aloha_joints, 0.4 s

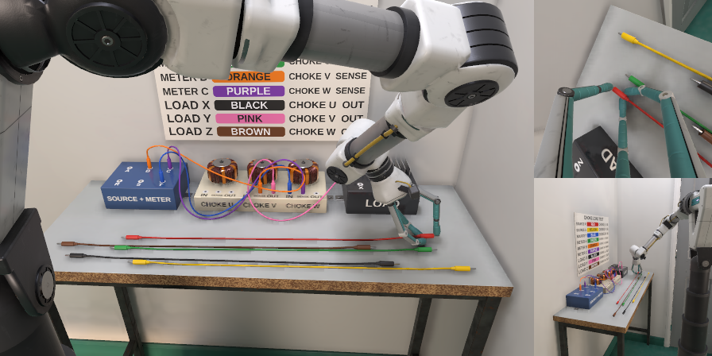R joints 25 80 -73 94 41 -67 -41, 319 -737 16, -11 -55 -83, 17 81 -56, 20, tips 0 -29 200, 8 5 198, -10 5 198. Torso joints 541. Base. Camera -383 -293 616, 86 -10 -50, -14 -99 -3
[0.443, 1.398, -1.276, 1.632, 0.724, -1.167, -0.714, 0.12, 0.000, -0.029, 0.200, 0.008, 0.005, 0.198, -0.010, 0.005, 0.198, 0.541, 0.000, 0.000, 0.000]

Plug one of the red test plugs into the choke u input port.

[0.442, 1.286, -1.316, 1.601, 0.525, -1.385, -0.592, 0.11, 0.000, -0.029, 0.201, 0.011, 0.006, 0.202, -0.006, 0.006, 0.202, 0.541, 0.000, 0.000, 0.000]
